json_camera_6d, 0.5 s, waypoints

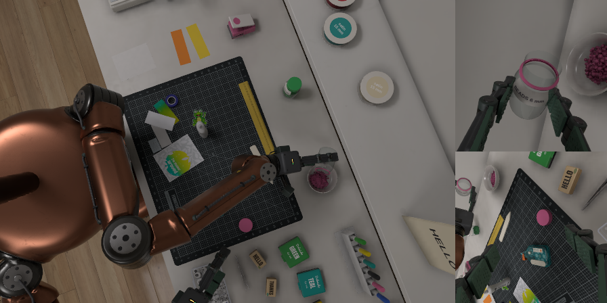R -17 316 862, 47 -46 75, -14 80 58, 99. L 296 23 950, 91 -9 41, -39 19 90, 51. Camera 1067, 0 -10 -100
{"right": {"position": [-0.017, 0.316, 0.862], "rotation": [0.873, 0.374, -0.314, -0.137, 0.804, 0.578], "gripper": 0.099}, "left": {"position": [0.296, 0.023, 0.950], "rotation": [0.153, 0.979, -0.138, -0.387, 0.188, 0.903], "gripper": 0.051}}

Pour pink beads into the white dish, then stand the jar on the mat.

{"right": {"position": [-0.017, 0.316, 0.862], "rotation": [0.873, 0.374, -0.314, -0.137, 0.805, 0.578], "gripper": 0.099}, "left": {"position": [0.262, 0.049, 0.933], "rotation": [-0.017, 0.871, -0.490, -0.481, 0.423, 0.768], "gripper": 0.042}}
